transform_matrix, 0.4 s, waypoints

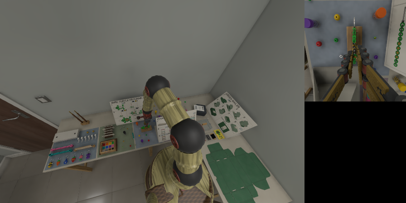R 502 68 121, 0 6 -100, 100 -8 0, 8. Base. Camera 49 166 1108, 58 -20 -79, -33 -94 0
matrix: 0.076 0.997 0.004 0.502 0.995 -0.076 0.064 0.068 0.064 0.000 -0.998 0.121; gripper: 0.008
base: 0.000 0.000 0.000

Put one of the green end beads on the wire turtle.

matrix: 0.073 0.997 0.001 0.502 0.996 -0.073 0.058 0.065 0.058 -0.003 -0.998 0.119; gripper: 0.005
